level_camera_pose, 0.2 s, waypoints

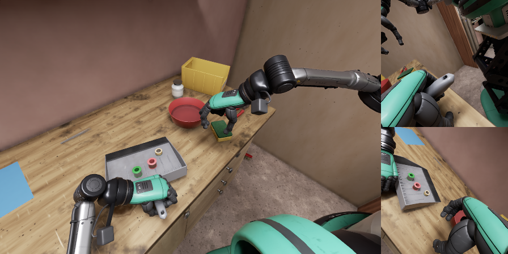R 102 361 369, 1 100 0, -91 1 42, 48, tips 15 15 124, 24 78 125, 6 78 125, -10 40 66, -21 39 60. L -30 517 187, 37 93 -4, -85 32 -41, 9, tips 13 -17 118, 22 -41 75, 5 -41 78, -10 -35 79, -21 -32 73. Camera 539, 5 70 71, 100 -6 0
R525590342501600500409501542048t500500500i500500500m500500500r500500500l500500500 L493629297537593496415532459009t500500500i500500500m500500500r500500500l500500500

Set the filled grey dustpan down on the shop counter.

R526590342501600500409501542047t500501500m500499500l500501499 L493629297537593495415532459011t500498503i501497508m500496509r500495509l499496508
